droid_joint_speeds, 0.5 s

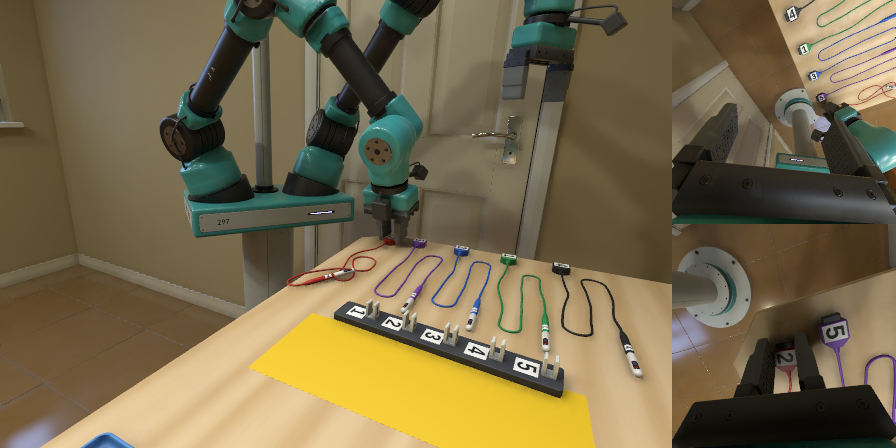R joints -32 55 98 1 37 -87, 547 110 841, -15 26 -95, 87 49 -1, 25. L joints -8 32 79 -21 73 14, 677 295 1112, 0 0 -100, 0 -100 0, 94. Camera 1142 -310 1066, -86 42 -28, 43 90 3

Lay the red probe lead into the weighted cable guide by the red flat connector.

[0.02, -0.08, -0.09, -0.11, -0.09, 0.90, 0.99, 0.00, 0.00, 0.00, 0.00, 0.00, 0.00, 0.00]
